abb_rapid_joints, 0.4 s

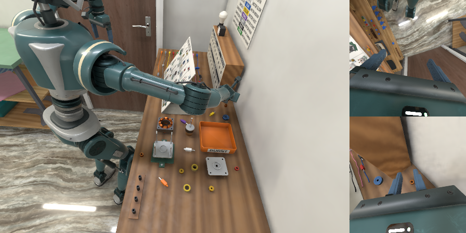R joints 85 77 -111 78 -64 13 -25, 570 -535 86, 79 7 -61, 10 -100 0, 30. L joints 106 48 -80 128 -67 100 -97, 317 155 275, 0 0 -100, 0 100 0, 110. Torso joints 430. Base. Camera -248 -698 687, 59 37 -72, 58 -81 7
T_ROB_R: MoveAbsJ [85.4,77.4,-111.4,77.6,-63.6,13.1,-25.0], vmax, fine, tool0;
T_ROB_R: g_MoveTo 29.7;
T_ROB_L: MoveAbsJ [106.2,47.5,-79.5,127.6,-67.3,100.5,-96.7], vmax, fine, tool0;
T_ROB_L: g_MoveTo 110.0;
Set_torso [429.9];
Set_base [0.0,0.0,0.0];

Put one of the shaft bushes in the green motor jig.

T_ROB_R: MoveAbsJ [60.7,74.8,-88.0,69.9,-32.4,15.6,-64.7], vmax, fine, tool0;
T_ROB_L: MoveAbsJ [106.2,47.6,-79.5,127.7,-67.3,100.5,-96.7], vmax, fine, tool0;
Set_base [-0.1,0.0,0.0];
